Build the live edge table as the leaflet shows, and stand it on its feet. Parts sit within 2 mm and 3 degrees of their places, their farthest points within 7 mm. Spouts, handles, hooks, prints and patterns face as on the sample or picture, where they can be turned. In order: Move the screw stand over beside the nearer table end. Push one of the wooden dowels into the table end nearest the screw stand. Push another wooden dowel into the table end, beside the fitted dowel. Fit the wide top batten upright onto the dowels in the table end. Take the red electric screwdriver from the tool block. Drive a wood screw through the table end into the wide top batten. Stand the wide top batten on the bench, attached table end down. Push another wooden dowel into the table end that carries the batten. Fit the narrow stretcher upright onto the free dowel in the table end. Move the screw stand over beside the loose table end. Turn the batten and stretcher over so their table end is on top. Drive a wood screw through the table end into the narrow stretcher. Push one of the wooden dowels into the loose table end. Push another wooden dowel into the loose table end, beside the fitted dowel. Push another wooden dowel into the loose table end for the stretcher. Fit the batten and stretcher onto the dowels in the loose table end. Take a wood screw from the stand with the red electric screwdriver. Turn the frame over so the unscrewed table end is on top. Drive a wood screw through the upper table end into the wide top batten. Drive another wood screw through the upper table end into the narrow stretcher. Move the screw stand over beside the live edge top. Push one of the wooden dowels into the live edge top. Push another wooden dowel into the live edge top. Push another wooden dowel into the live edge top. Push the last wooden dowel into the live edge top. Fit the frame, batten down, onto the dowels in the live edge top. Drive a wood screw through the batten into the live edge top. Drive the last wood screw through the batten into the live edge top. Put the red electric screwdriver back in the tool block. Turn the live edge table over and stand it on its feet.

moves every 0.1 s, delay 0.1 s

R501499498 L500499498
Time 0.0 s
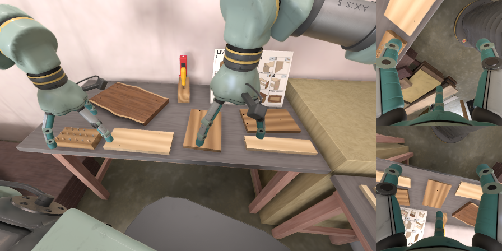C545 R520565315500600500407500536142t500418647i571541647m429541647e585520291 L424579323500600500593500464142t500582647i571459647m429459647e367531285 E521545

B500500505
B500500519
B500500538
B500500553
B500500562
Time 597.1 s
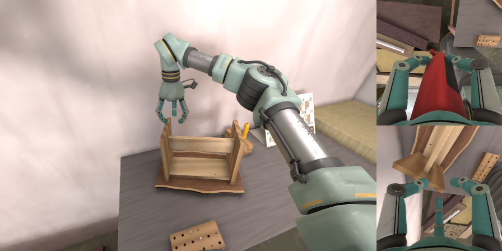C535 R482580378499600504502504400046t500469647i527515647m473515647e540535336 L401546286499600501565500576039t500524645i519483646m469491646e369509227 E481535

R486518547518482500500t500505500i495497500m504498500
R487520546518483499500t500505500i495497500m504497500
R489520539516485499500t500505500i495497500m504497500
R492518528512489499500t500505500i495497500m504497500
R495515518508492499500t500505500i495497500m505498500
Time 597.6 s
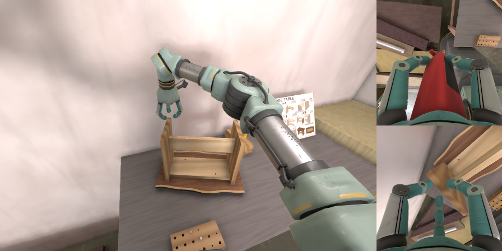C535 R475590400496595530529530409029t500478647i519511647m480511647e532542336 L401546286499600501565500576039t500524645i519483646m469491646e369509227 E481535

R498511508505496500500t500505500i495497500m505498500
R500507502t500505500i495497500m505498500
Rt500505500i495497500m505497500
Rt500505500i495497500m505497500
Rt500505500i495497500m505497500
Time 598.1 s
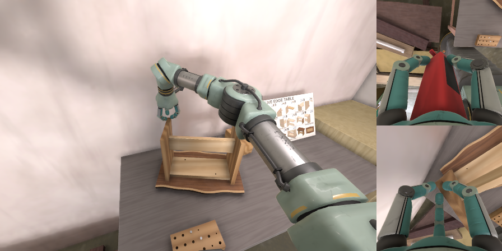C535 R474594402495594534532534411015t500485647i512507647m486509647e531545337 L401546286499600501565500576039t500524645i519483646m469491646e369509227 E481535

Rt500505500i495497500m505497500
Rt500505500i495497500m505497500
Rt500505500i494497500m505497500
Rt500505500i496497499m505497499
Rt500501499i497498498m502498499
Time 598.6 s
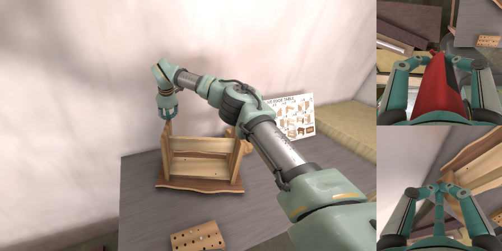C535 R474594402495594534532534411001t500492647i506504648m492505647e531545337 L401546286499600501565500576039t500524645i519483646m469491646e369509227 E481535

Rt500505498i493496496m506496497
Rm506496497
Rt500505498
hold
Ri493496496
hold
R502500498
R502502498
R502504498
R502507499
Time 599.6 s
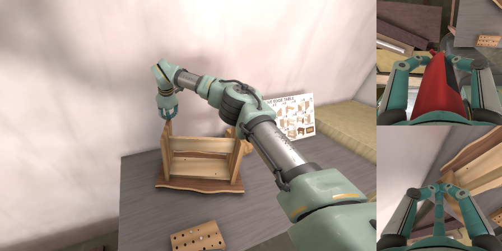C535 R474595402495594534532534411000t500493647i506504648m493504647e532546337 L401546286499600501565500576039t500524645i519483646m469491646e369509227 E481535

R501509498
R501513498
R501517499
R501520500t500505497i494499497
R500522501t500505497m505500498
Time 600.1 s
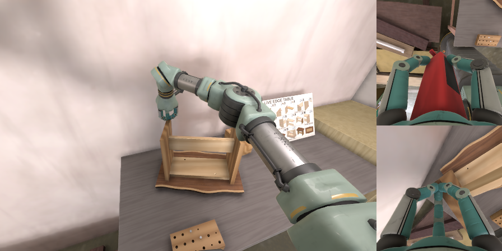C535 R474596403494593535532535412000t500490648i506500646m493500646e531547339 L401546287499600502565500576039t500524645i519483646m469491646e369509229 E481535

R500522501498500499500
Rm504501499
R501519502t500506497i494502499
R501516502t500506497
R501512502t500505497m502501500
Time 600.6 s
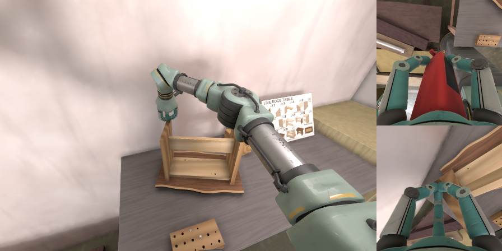C535 R473596404495593535532535412000t500490647i507499645m495501644e530548339 L401546288499600502565500576039t500524645i519483646m469491646e368509230 E481535

R501509502i494502499
R500508501i495502499
Rm501500500
hold
Ri496500499
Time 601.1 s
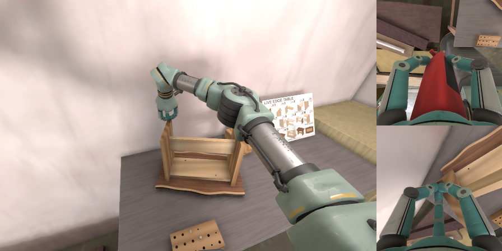C535 R474596403495594534532534411000t500490647i507501645m495502645e530547338 L401546287499600501565500576039t500524645i519483646m469491646e369509228 E481535

Rt500504498 L501498500
hold
Rm501500500
hold
Ri496500499
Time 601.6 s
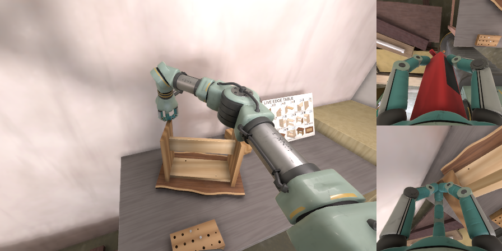C535 R474596403495594534532534411000t500490646i507501645m495502645e530547338 L401546287499600501565500576039t500524645i519483646m469491646e369509229 E481535

Rm500499499
Ri497500499
Rm500499500
hold
hold
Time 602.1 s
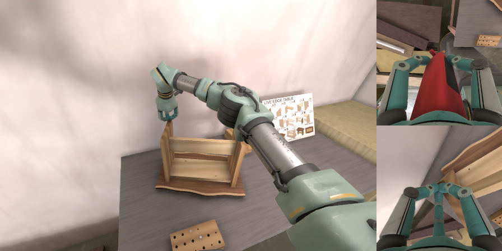C535 R474596403495594534532534411000t500490646i507501644m494502644e530547338 L401546287499600501565500576039t500524645i519483646m469491646e369509228 E481535

hold
hold
hold
Rt500503498i498502501
Rm502499499
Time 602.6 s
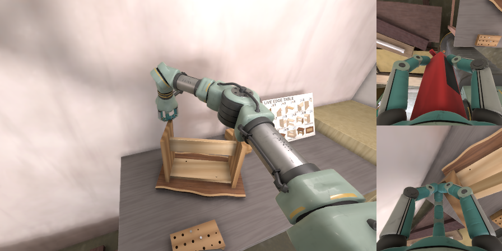C535 R474597403495594534532534412000t500490646i506500643m493502645e530547338 L401546287499600501565500576039t500524645i519483646m469491646e369509228 E481535

hold
Ri499502501
Rm503499499
Ri499503501
hold
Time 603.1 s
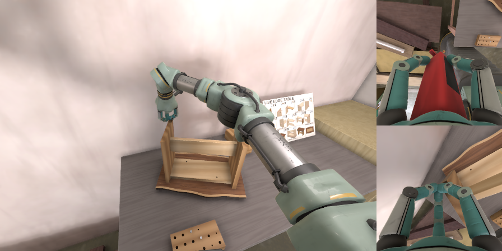C535 R474597403495594534532534412000t500489646i506500643m493502645e531547337 L401547286499600501565500576039t500524645i519483646m469491646e369509228 E481535

Rt500503499
hold
hold
Rt500503498i500504501
hold
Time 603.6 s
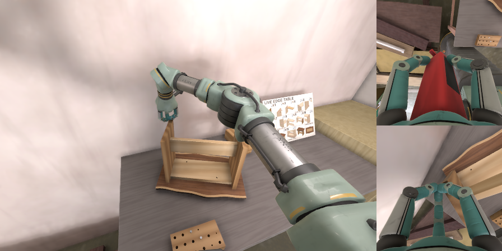C535 R474597403495594534532534412000t500489646i506500643m493502645e531547337 L401546286499600501565500576039t500524645i519483646m469491646e369509228 E481535

hold
hold
R502505499
Rt500502499
Rm503499499
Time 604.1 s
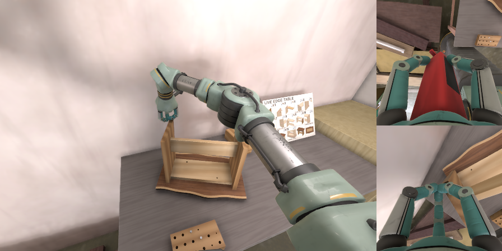C535 R474597403495594534532534411000t500489646i506500642m493502645e531547337 L401546286499600501565500576039t500524645i519483646m469491646e369509228 E481535

hold
hold
hold
hold
hold
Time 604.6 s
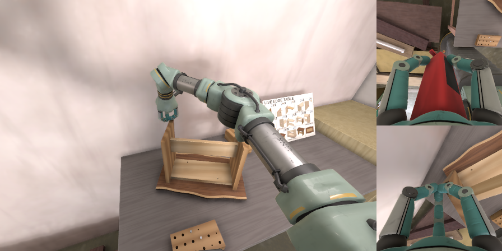C535 R474597403495594534532534411000t500489646i506500642m493502646e531547337 L401546286499600501565500576039t500524645i519483646m469491646e369509228 E481535

Ri500503502
hold
hold
Rm504499498
hold
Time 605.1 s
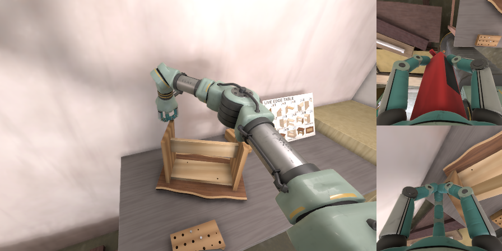C535 R474597403495594534532534411000t500489646i506500643m493502646e531547337 L401546286499600501565500576039t500524645i519483646m469491646e369509228 E481535

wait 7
Ri500504502
hold
Rm503499499
hold
Rm503499498
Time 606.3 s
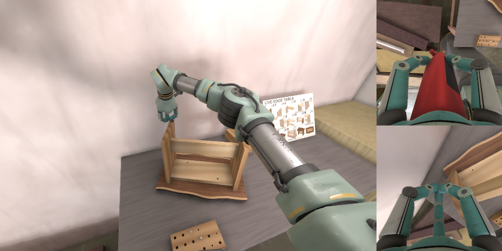C535 R474598402495594534532534411000t500489646i505500643m492503646e531548337 L401546286499600501565500576039t500524645i519483646m469491646e369509227 E481535

hold
Rt500502499
hold
hold
hold
hold
hold
hold
hold
Rt500502499
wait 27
Rm503499499
hold
hold
R503498499m503499498
R503493499
R503487499i500504501 Lt499468480i462522469m548522466
R502482498
R501481497t500514491i484493488m518490487
R501483497t500497501i505504502m500501501
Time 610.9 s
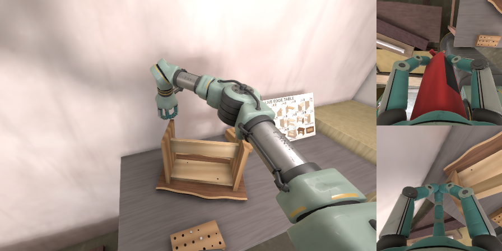C535 R474592402495594534532533411000t500491645i506503644m494502645e530544336 L401546286499600501565500576039t500524645i519483646m469491646e369509227 E481535

R501490497t500495502i506505503m499501502
R502495498t500494502i507505503
Rt500498501i503502502m501500501
Ri501500500
Rt500499499i500499498m503499498
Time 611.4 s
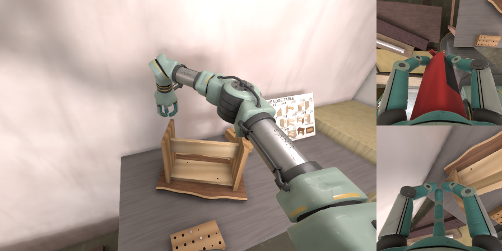C535 R474590402495594534532533411007t500487647i512508647m493503647e530543336 L401546286499600501565500576039t500524645i519483646m469491646e369509227 E481535

Rt500514490i481489485m520489484
Rt500527481i468481470m533481467
Rt500530477i465480463m534480460
Rt500523484i473485475m529484471
Rt500516489i480490483m524488479
Rt500510493i487493490m517492486
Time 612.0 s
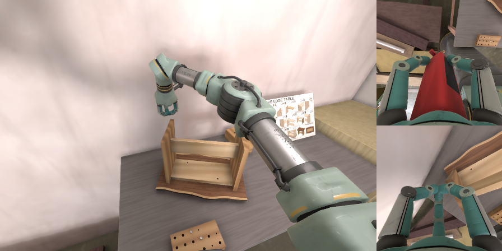C535 R474590402495594534532533411000t500490643i507503642m497500643e530543336 L401546286499600501565500576039t500524645i519483646m469491646e369509227 E481535

Rt500504497i494497496m510497493
Rt500498500i502501500m502502499
Rt500495502i505504503m498504502
Rt500495502i505503502
Rt500498500i501501500m500501500
Rt500515492i482490487m518490486
Rt500528481i468482471m531482468
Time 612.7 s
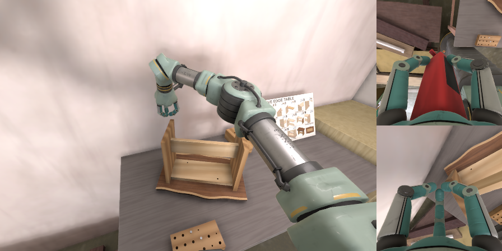C535 R474590402495594534532533411006t500486644i512505644m496503644e530543336 L401546286499600501565500576039t500524645i519483646m469491646e369509227 E481535

Rt500529479i466481466m532481463
Rt500523483i471485472m529483468
Rt500516488i477491481m523485476
Rt500510493i483495489m515488485
Rt500504497i490498495m508491492
Rt500499500i498502500m501496498
Rt500493503i506507504m493501503
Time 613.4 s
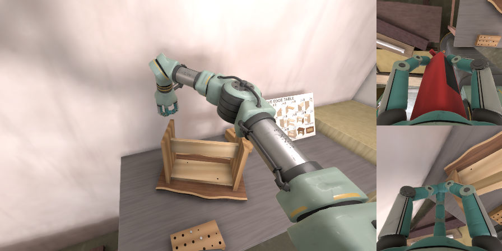C535 R474590402495594534532533411000t500490642i509498640m498503642e530543336 L401546286499600501565500576039t500524645i519483646m469491646e369509227 E481535

hold
hold
Rt500513493i484492490m516490488
Rt500527483i469483473m531482470
Rt500530478i465481465m534480462
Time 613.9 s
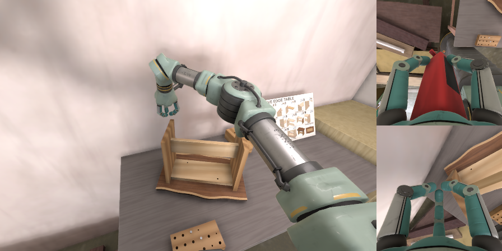C535 R474590402495594534532533411000t500490642i509501641m497501642e530543336 L401546286499600501565500576039t500524645i519483646m469491646e369509227 E481535

Rt500524483i471486474m529483469
Rt500517488i477490482m523486477
Rt500511492i484494489m517489485
Rt500505496i491498495m510493492
Rt500499500i498502500m502497498
Rt500494503i506506504m494502503
Rt500494503
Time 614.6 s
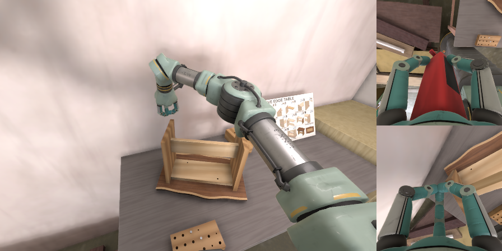C535 R474590402495594534532533411001t500488643i510500641m497502643e530543336 L401546286499600501565500576039t500524645i519483646m469491646e369509227 E481535

Rt500496502
Rt500513493i484492490m515491488 Lt499468480i463523469
Rt500527482i469483473m530482470
Rt500530478i465482466m534481463
Rt500524483i471486473m529484470
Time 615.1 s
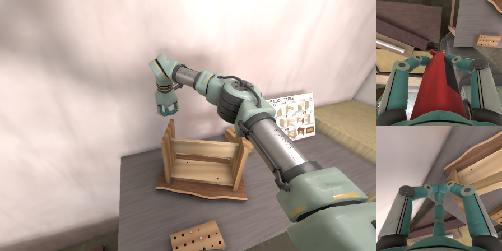C535 R474590402495594534532533411000t500491641i508498640m498501641e530543336 L401546286499600501565500576039t500524645i519483646m469491646e369509227 E481535

Rt500518488i477490482m523486479
Rt500511493i483494489m515489487
R505499496t500505497i490498495m508492493
R511499493499500500500t500499500i498502500m501496499
R521498488498500500500t500494502i506506504m494501503
R532498482496500500500t500495502m494501503
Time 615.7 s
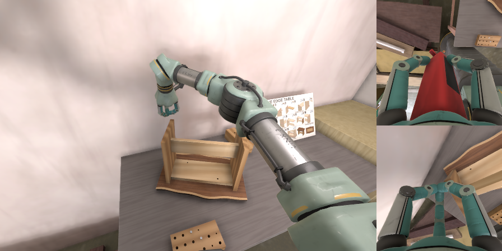C535 R476590401496594533532533411000t500489642i509498641m497502642e535543337 L401547286499600501565500576039t500524645i519483646m469491646e369509227 E481535

R544498476495500500500
R554498470493500499500t500512494i486493491m514492490e555503502
R561498466492500499500t500526484i470484474m529484472e561503498
R563498465492500499500t500530478i464482465m534481462
R563498464491500499500t500522485i473487477m527484473
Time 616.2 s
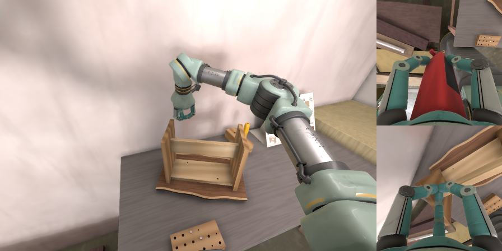C535 R500590387496597524532523408000t500492641i508498640m498502641e562542337 L401546286499600501565500576039t500524645i519483646m469491646e369509227 E481535

R562498464491500499500t500515490i480491485m521487481
R562498464491500499500t500510494i486495492m514491489
R562498465492500498500t500504498i493499497m507494495
R562498465492500498500t500498501i501503502m499499500
R562498465492500499500t500494503i505505504m495501503
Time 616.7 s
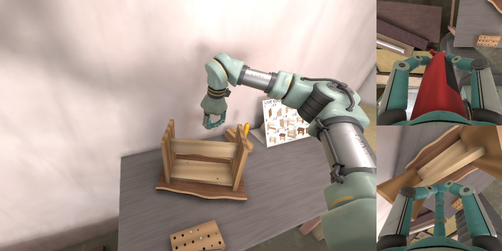C535 R528590371499599511533511406000t500490643i509499641m497502642e589542328 L401547286499600501565500576039t500524645i519483646m469491646e369509227 E481535

R559499466492500499500t500495502
R552502470492500499500
R541505476494500499500t500512493i485493490m514492489
R529508483495500499500t500526483i470484474m529483472
R518508489t500530478i465482464m533481462
